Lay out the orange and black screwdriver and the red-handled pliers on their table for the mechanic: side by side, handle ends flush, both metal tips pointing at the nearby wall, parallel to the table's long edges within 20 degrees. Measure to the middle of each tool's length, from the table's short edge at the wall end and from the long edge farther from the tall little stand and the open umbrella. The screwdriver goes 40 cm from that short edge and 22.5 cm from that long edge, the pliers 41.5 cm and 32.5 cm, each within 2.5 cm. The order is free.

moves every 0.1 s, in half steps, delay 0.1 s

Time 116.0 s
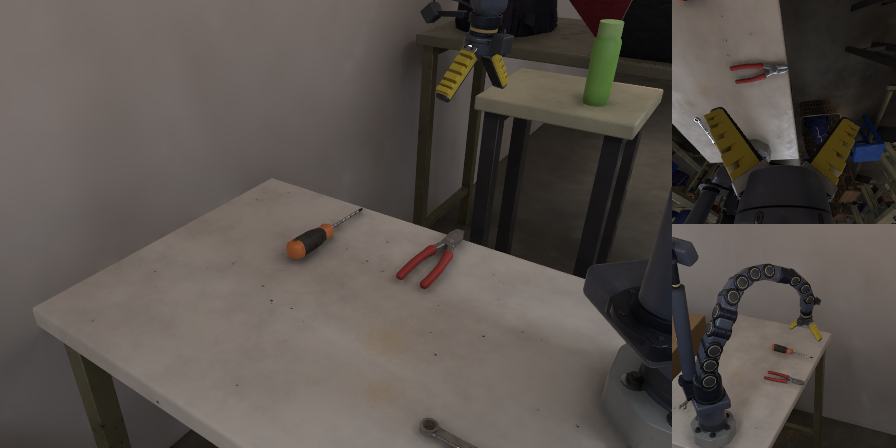C529 R547565465493600500577505564088e560489425

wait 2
R498500501501502502500
R494502502499504504500
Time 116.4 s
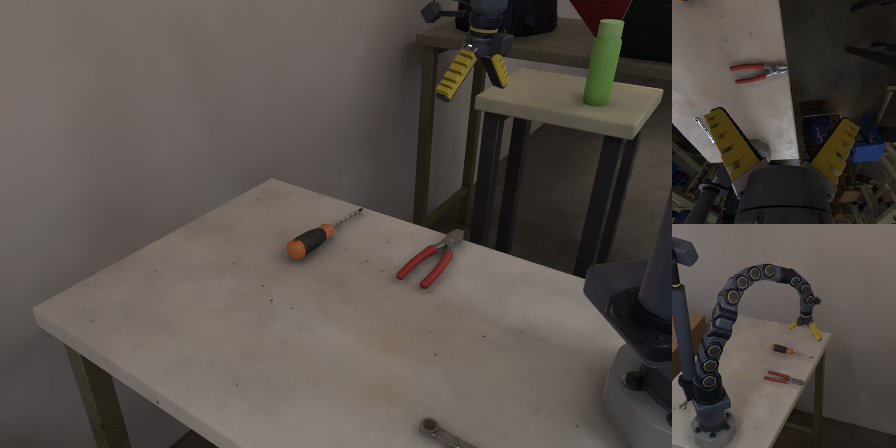C529 R547565465493600500577505564088e560489425

R490502503499506509500
R487502504499508511500
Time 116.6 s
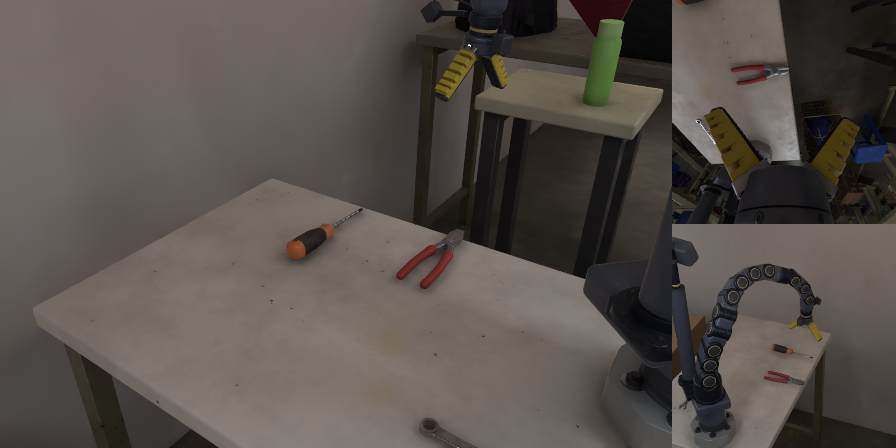C529 R546565465491600500577506563088e560489425

R482502503500512513500
R480504504499514517500
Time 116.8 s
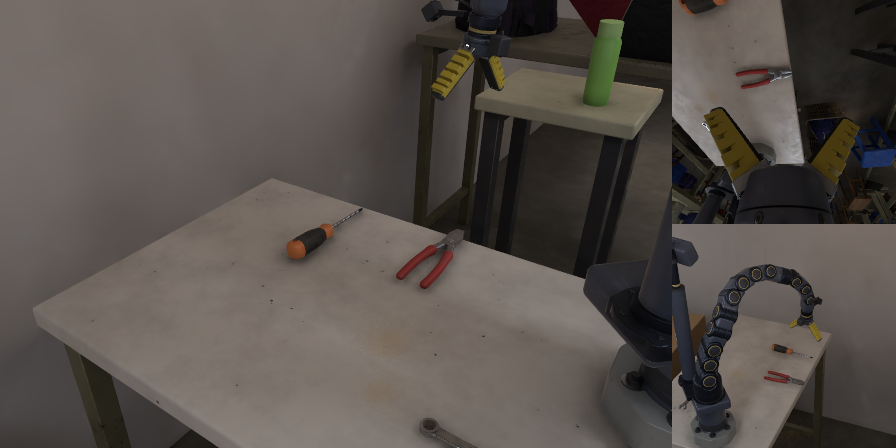C529 R545565465487599500579510561088e561489426

R478504505498518520500
R475506506496520522500e522502518
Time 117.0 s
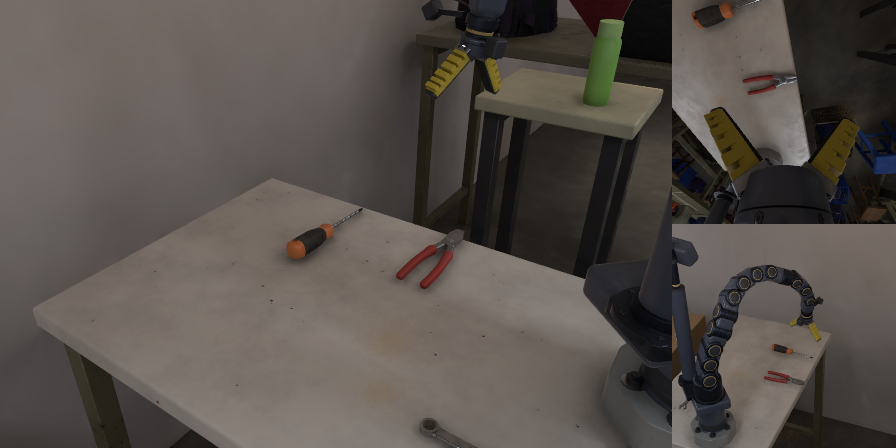C529 R543566466481598501581515556088e562489427

R473508506495522523500e527504519
R471510503491526524500e525508519
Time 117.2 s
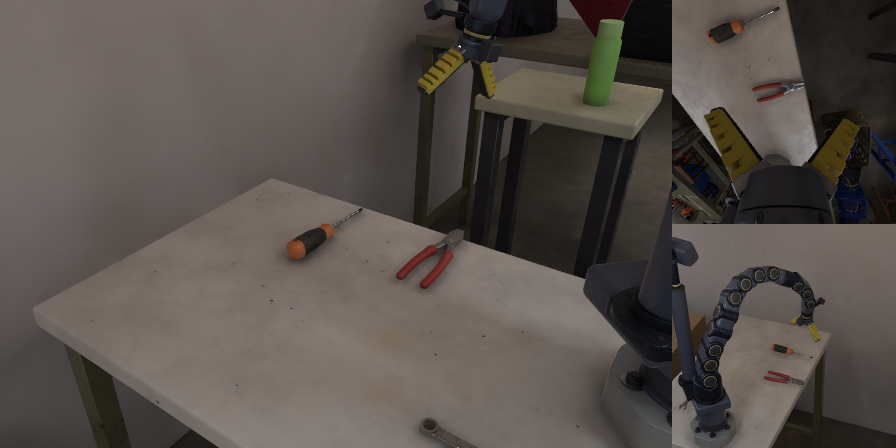C529 R540566466474596501584522550088e564489428

R471510503491530526500e524512518
R470514503489532526500e525516519
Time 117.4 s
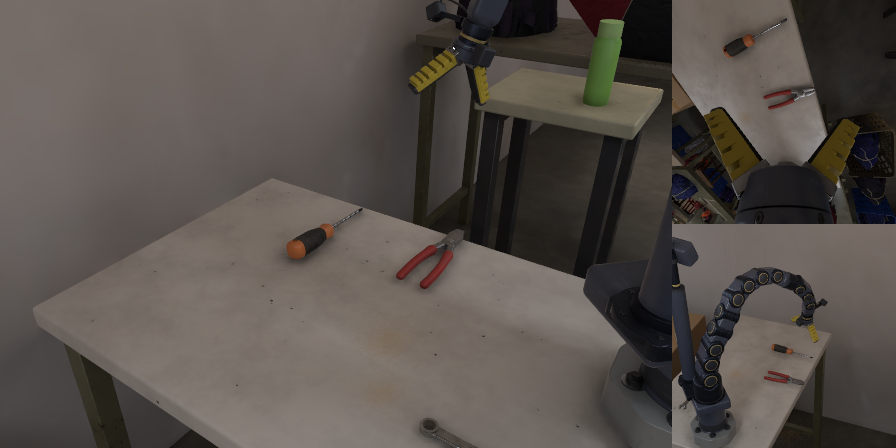C529 R537567467465594501586531541088e567490431

R469518501485532526500e526522521
R469522501483536526500
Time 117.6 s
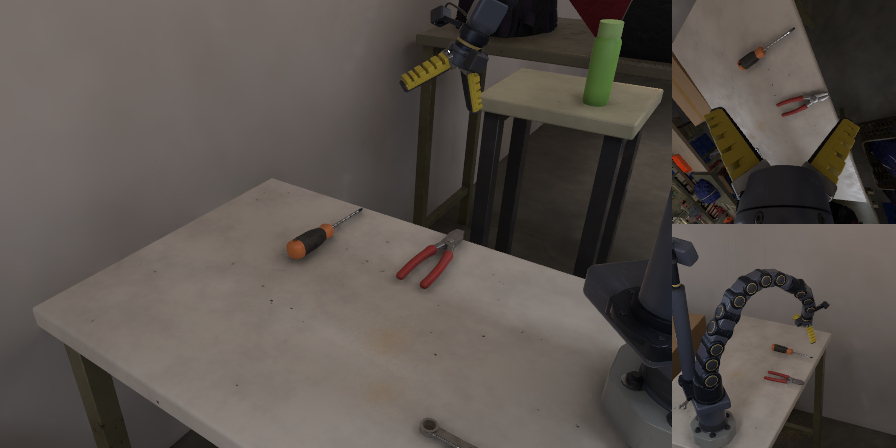C529 R534569467456590502586541529088e569491433

R472526496481538525500
R472530492478538524500
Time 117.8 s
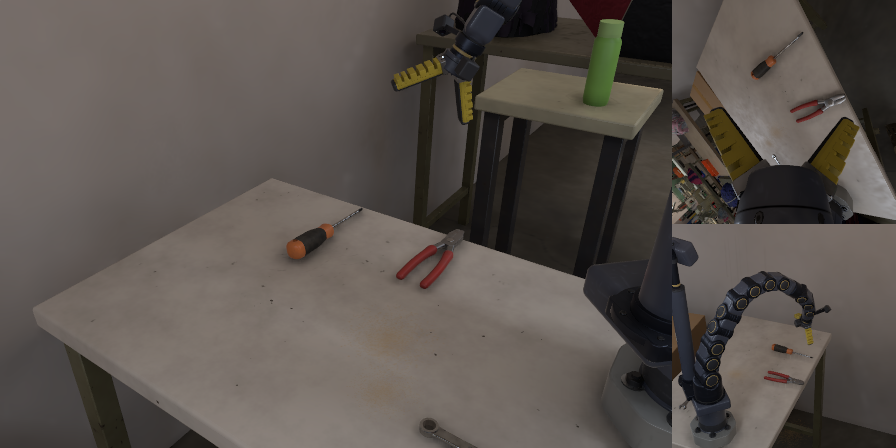C529 R530571467448585502585551515088e572494435

R471534488474540523500e527542519
R471542488471544522500
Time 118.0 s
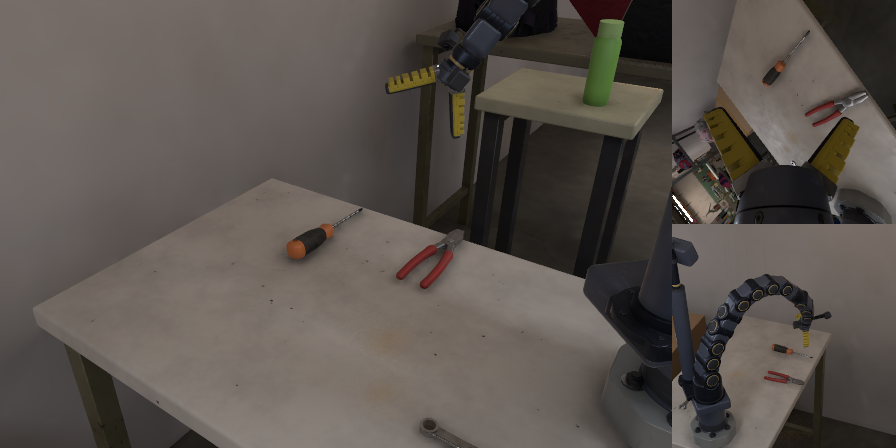C529 R527574466441581503581559498088e574498437

R472560490469554516500
R481584493470564505500
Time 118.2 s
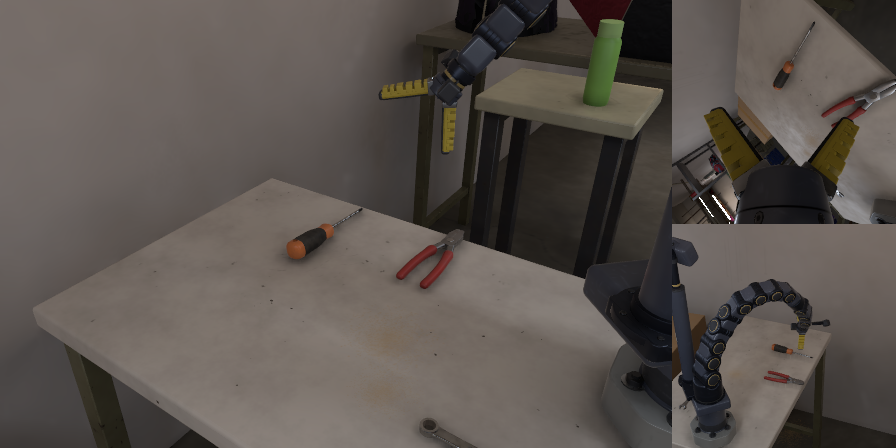C529 R524578465435576505573565479088e577503439

R496594495478562490500
R510584497490550476500
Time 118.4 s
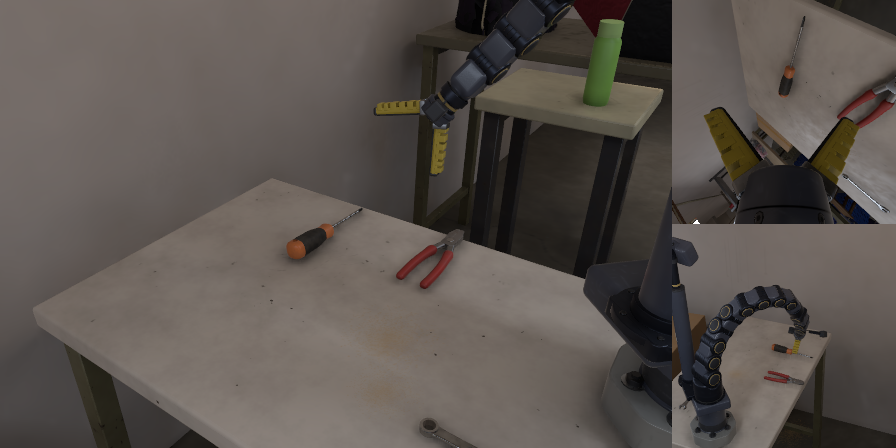C529 R522587465435575511563563455088e577511441

R513564496502534466500
R511540495511522463500e448508483
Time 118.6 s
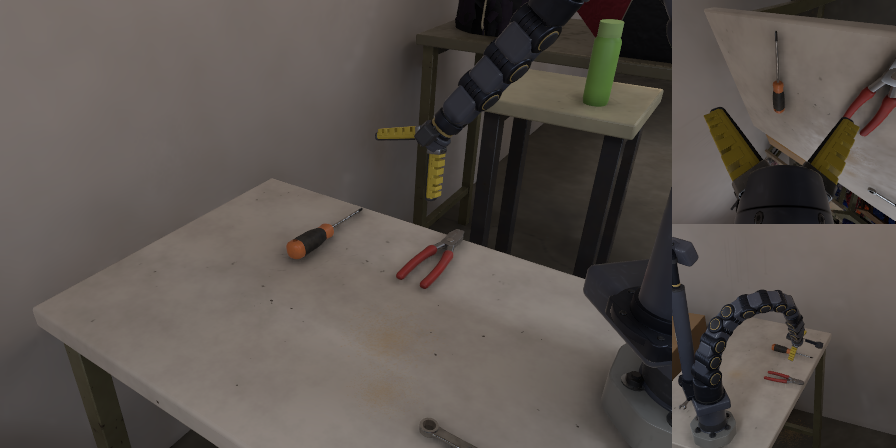C529 R523597465444580520558555440088e574516441

R509520495517512461500e451502478
R508508493517506459500e454498474
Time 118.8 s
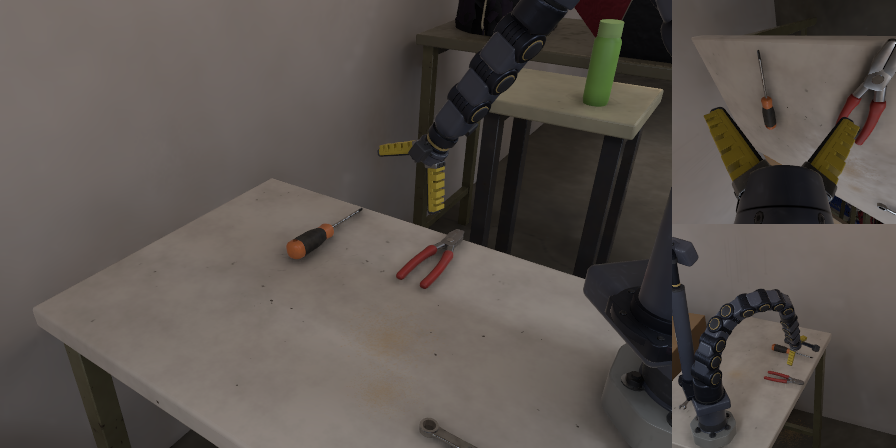C529 R524602464457586527559550436088e568517439

R511502488517502459500e456496472
R511498482515500460500e458496471
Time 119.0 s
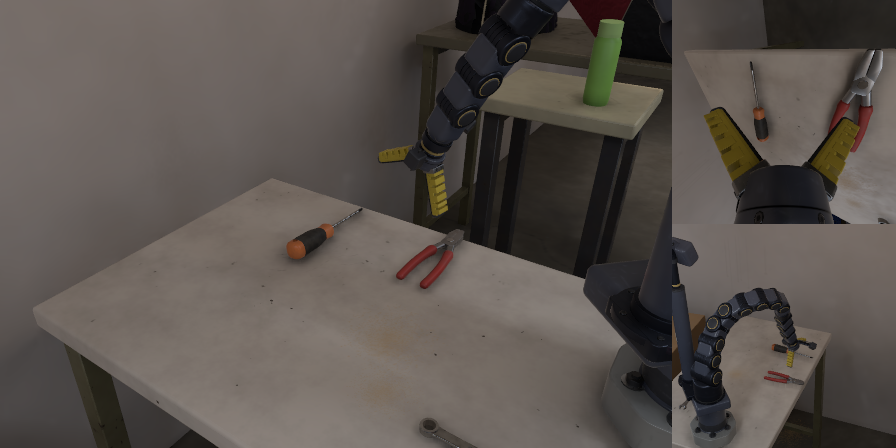C529 R525603464471589534564545437088e564517436

R514496479513500462500e462498472
R515492474510500463500e464498473
